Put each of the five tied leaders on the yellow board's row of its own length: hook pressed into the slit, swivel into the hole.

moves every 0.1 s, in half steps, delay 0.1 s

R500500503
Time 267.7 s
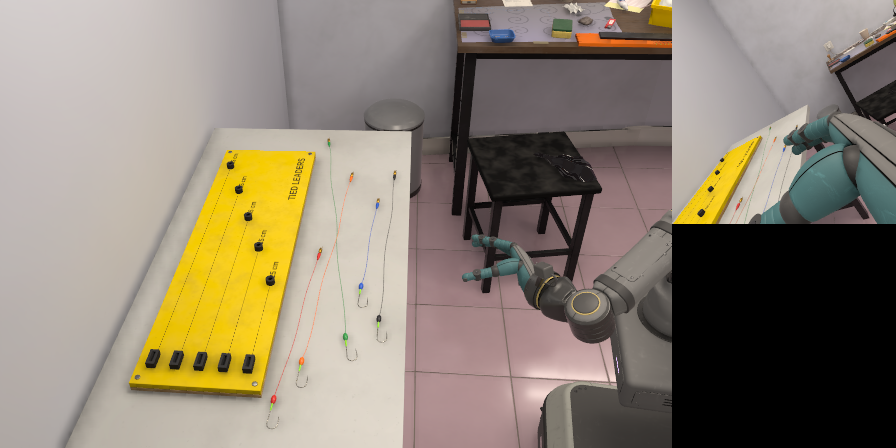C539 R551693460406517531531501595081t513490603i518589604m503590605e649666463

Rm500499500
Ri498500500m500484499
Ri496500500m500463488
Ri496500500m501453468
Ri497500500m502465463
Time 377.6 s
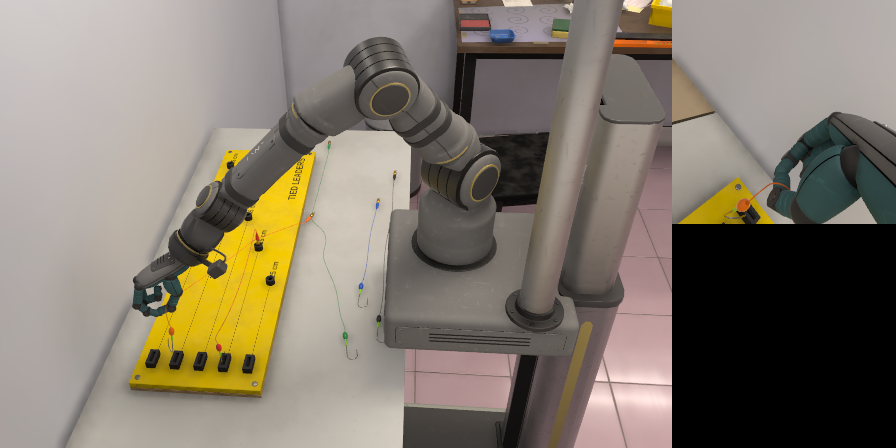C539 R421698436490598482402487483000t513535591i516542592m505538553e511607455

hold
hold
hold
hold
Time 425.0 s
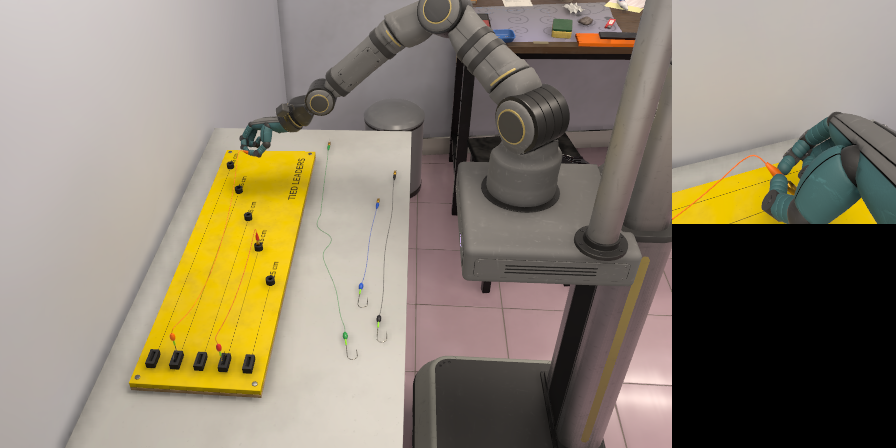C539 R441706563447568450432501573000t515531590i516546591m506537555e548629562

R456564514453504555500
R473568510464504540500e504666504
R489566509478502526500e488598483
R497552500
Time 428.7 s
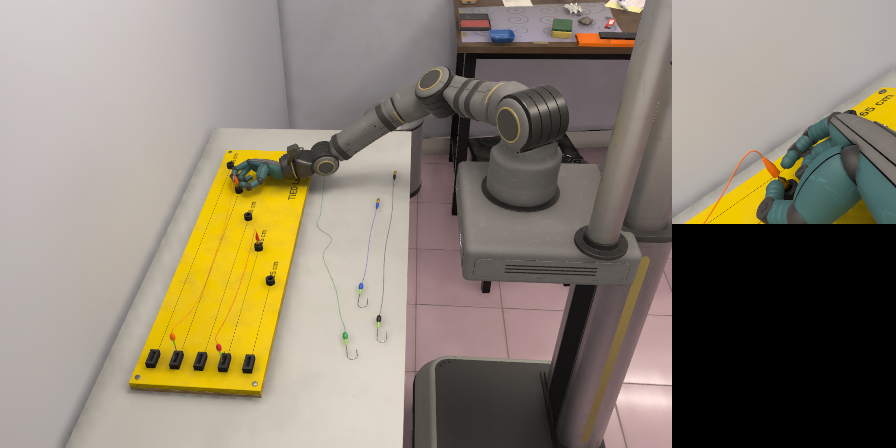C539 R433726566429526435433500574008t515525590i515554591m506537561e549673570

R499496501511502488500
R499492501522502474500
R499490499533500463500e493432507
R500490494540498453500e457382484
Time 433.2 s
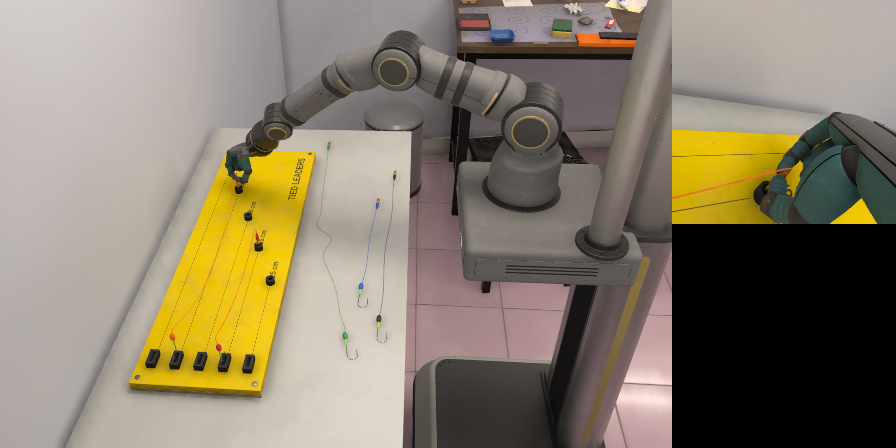C539 R433725567480597484433499574000t515530589i516545591m506538553e523638534

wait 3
R500512500t501512494i502488493
R500502500t500504499i500496499
R500500500t500499500i500501500
R500498500t500498500
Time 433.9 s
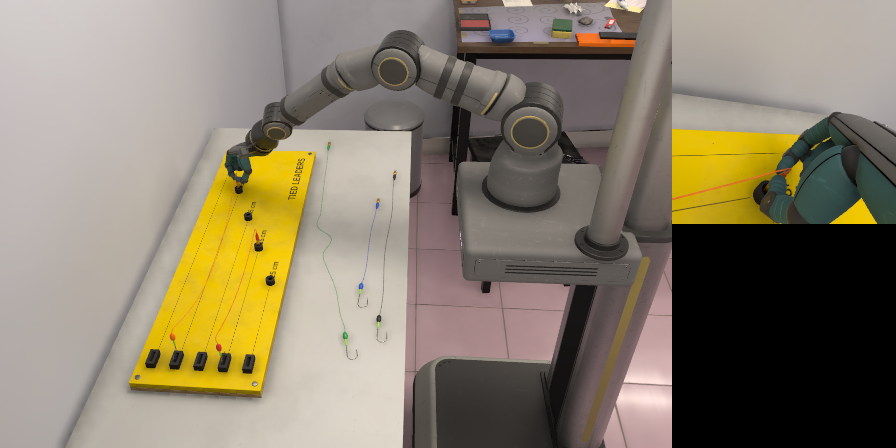C539 R433725567481597484433499574000t515529590i516545592m506538553e524638534

R501488501499500501500t500497500i500503500
R504472504496498504500t500497500i500503500
R516448512483496514500t500496500i499505500
R531430519471492527500t500498500i499506500m500499504
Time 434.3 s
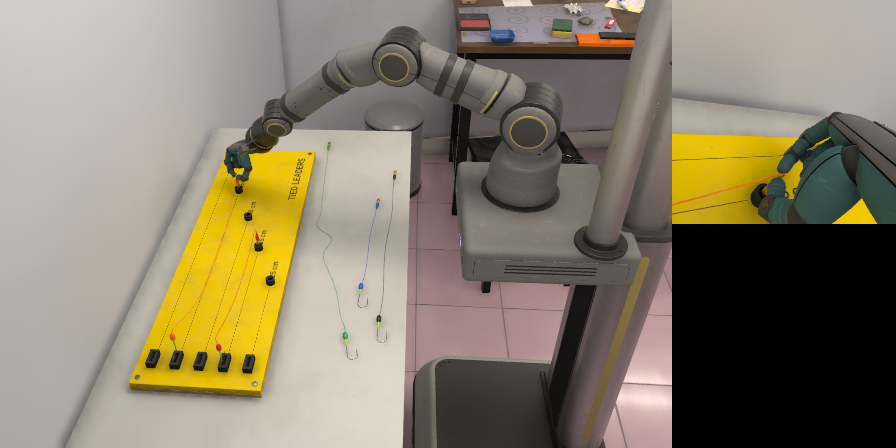C539 R434722567480596482433500574004t515526590i516548591m506538553e524636535

R547424526458488540500m500500505
R557424524453484546500t500500501m500500506
R554426524454484548500m499500505
R546430522461488543500m499499504
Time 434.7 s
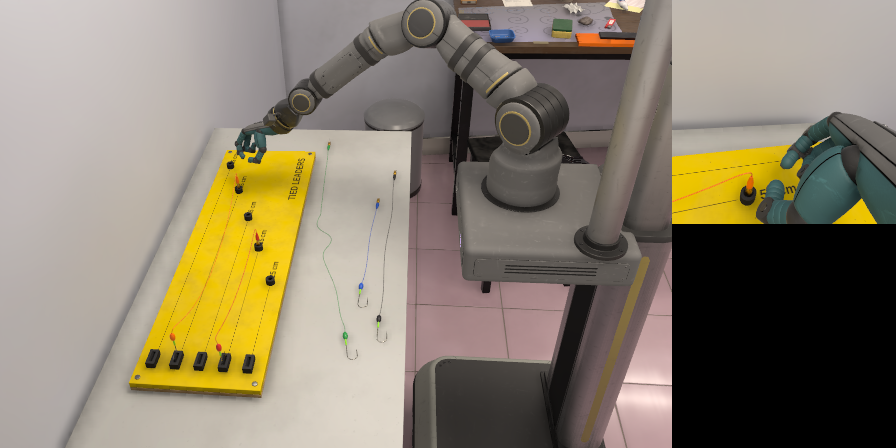C539 R441712570463584459428503569008t515525590i515553591m506537558e539629555

R531446519472492532500m500499503
R517468514m500500502
R506486506
hold
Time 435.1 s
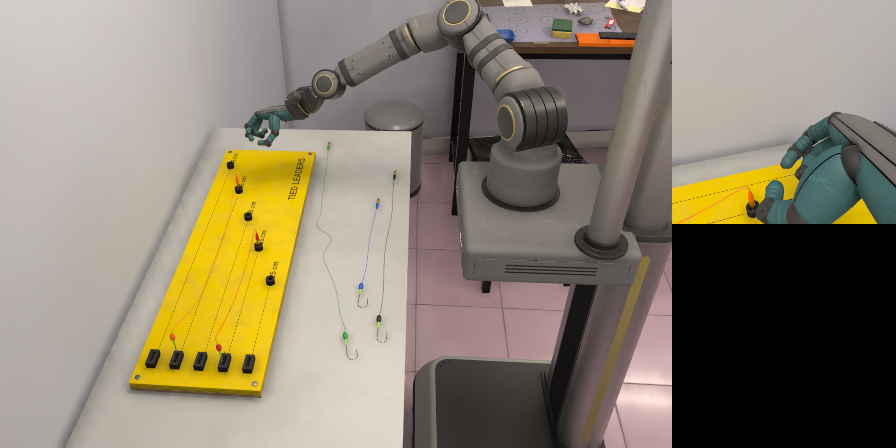C539 R446703572453570446425500566008t515525591i515554591m505536562e558637572

hold
hold
B499502500
B493510500
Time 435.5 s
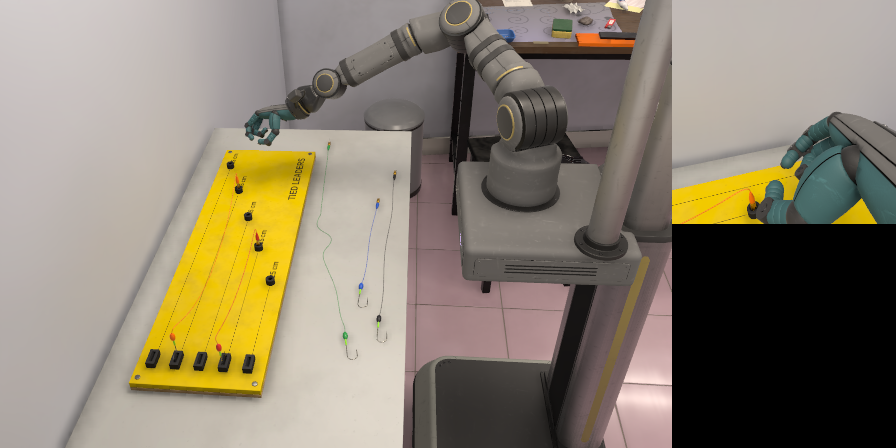C539 R446703572453569445425500566008t515525591i515554591m505537562e560638573

B485523500
R503496494501500501500 B478533500
B476537500
B479532500
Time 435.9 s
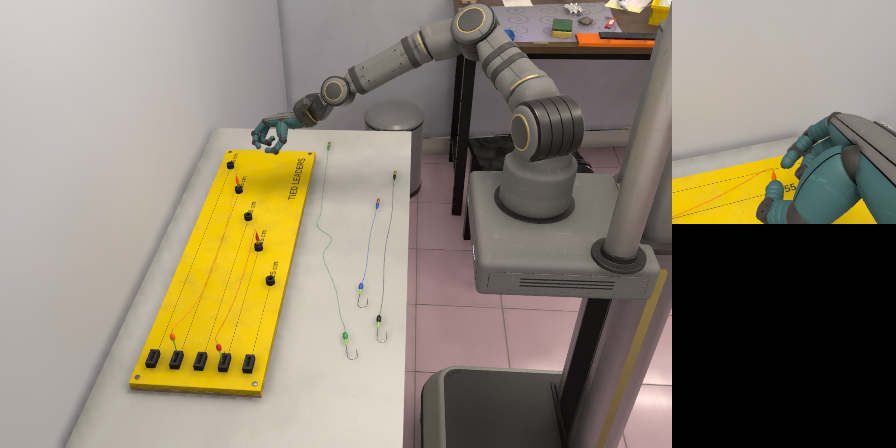C539 R452703561452569445425500566008t515525591i515554591m505537562e564638564

B486521500
hold
hold
hold
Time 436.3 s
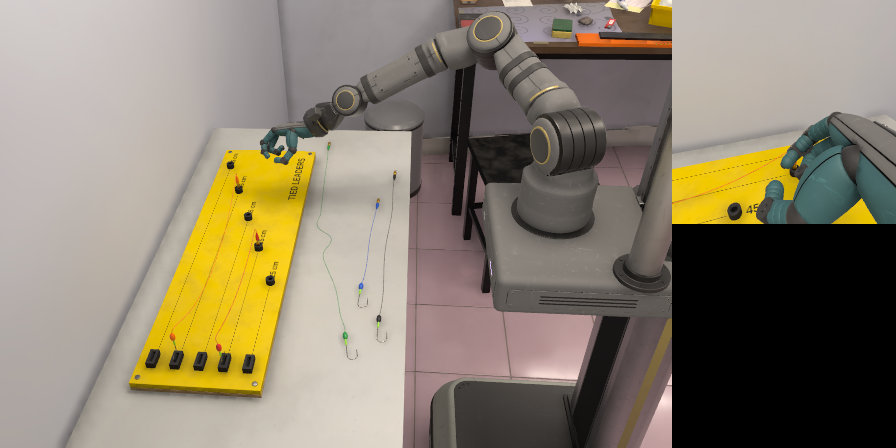C539 R457703553452569446425499566008t515525591i515554591m505537562e570639554

hold
hold
hold
hold
R507498481500496500500
